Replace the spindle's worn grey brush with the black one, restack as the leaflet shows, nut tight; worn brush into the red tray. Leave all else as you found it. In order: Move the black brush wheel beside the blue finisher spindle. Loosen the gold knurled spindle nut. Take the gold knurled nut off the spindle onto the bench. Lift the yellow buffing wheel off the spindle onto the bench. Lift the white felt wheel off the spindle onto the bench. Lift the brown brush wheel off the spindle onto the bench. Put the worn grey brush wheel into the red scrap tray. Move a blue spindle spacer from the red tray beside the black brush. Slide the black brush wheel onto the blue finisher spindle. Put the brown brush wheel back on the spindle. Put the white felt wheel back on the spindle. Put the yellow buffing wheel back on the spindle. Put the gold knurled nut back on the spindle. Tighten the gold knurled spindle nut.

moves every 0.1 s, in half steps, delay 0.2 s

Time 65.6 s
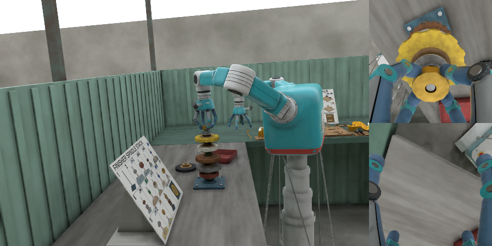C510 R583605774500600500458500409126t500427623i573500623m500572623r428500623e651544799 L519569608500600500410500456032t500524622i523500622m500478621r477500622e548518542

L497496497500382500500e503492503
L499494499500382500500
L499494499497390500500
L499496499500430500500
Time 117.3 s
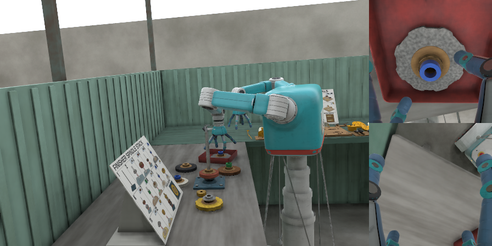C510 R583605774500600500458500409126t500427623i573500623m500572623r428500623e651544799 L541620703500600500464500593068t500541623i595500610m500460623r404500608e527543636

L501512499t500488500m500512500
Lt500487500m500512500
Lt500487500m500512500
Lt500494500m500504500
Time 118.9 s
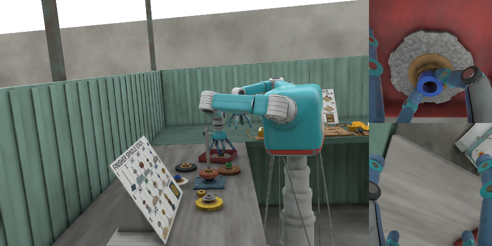C510 R583605774500600500458500409126t500427623i573500623m500572623r428500623e651544799 L541625703500600500464500593021t500516621i583500619m500481622r415500617e527546637

Lr505500502
Li503500498r505500502
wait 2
L501476499
L497456497
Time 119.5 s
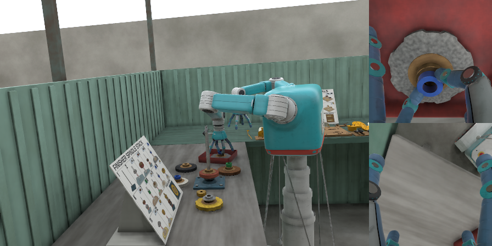C510 R583605774500600500458500409126t500427623i573500623m500572623r428500623e651544799 L541625703500600500464500593021t500516621i582500620m500481622r424500621e527546637

L486442489
L472442477
L451456464
L432474451
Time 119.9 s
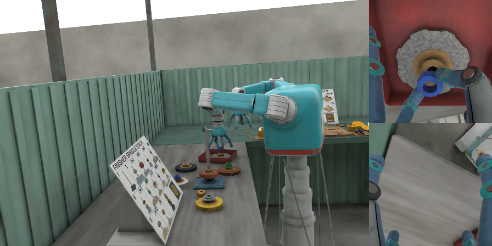C510 R583605774500600500458500409126t500427623i573500623m500572623r428500623e651544799 L539615701500600500464500593021t500516621i582500619m500481622r424500621e525540633

L423488442
L421494440
L438498452e485498453
L459498467e492496472
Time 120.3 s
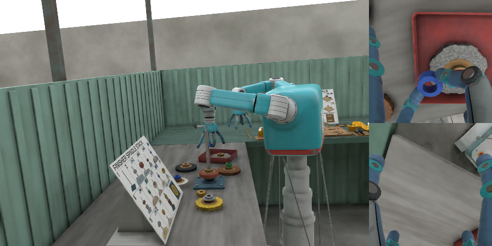C510 R583605774500600500458500409126t500427623i573500623m500572623r428500623e651544799 L524611690500600500464500593021t500516621i582500619m500481622r424500621e520538619

L479496484499500501500
L494498494
hold
hold
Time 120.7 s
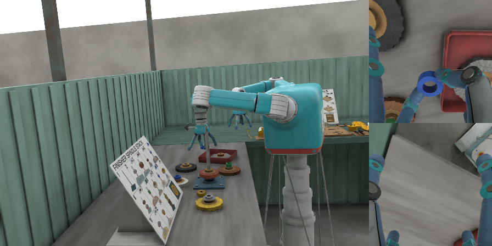C510 R583605774500600500458500409126t500427623i573500623m500572623r428500623e651543799 L516611684500600500464500593021t500516621i582500619m500481622r424500621e519538615

hold
hold
Le503490503
Le510468510
Le514458514
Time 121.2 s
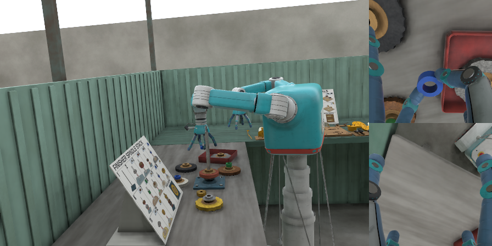C510 R583605774500600500458500409126t500427623i573500623m500572623r428500623e651543799 L516611684500600500464500593021t500516621i582500619m500481622r424500621e519537616

Le517456517
Le520456520
L499496499e521458521
Le515472516
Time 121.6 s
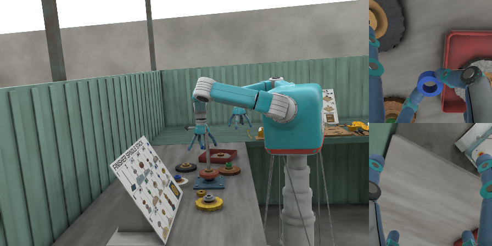C510 R583605774500600500458500409126t500427623i573500623m500572623r428500623e651544799 L516611684500600500464500593021t500516621i583500619m500481622r424500621e523528620

hold
hold
L485498487
L468498473
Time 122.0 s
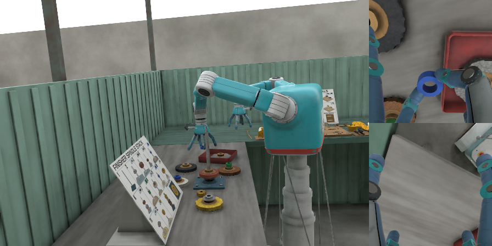C510 R583605774500600500458500409126t500427623i573500623m500572623r428500623e651544799 L516611684500600500464500593021t500516621i583500619m500481622r424500621e525524622

L447500457
L431502447t500480488m500532478r501500501
L430512449
L441522454
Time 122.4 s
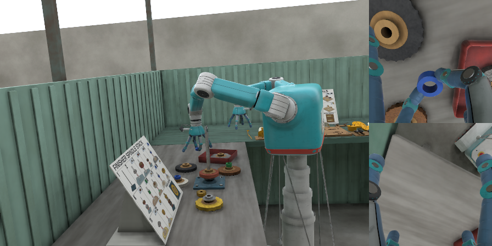C510 R583605774500600500458500409126t500427623i573500623m500572623r428500623e651544799 L505611676500600500464500593021t500516621i583500619m500481622r424500621e522526614

L461528469
L477528483
L493518493t500480488m500531479
L500504497
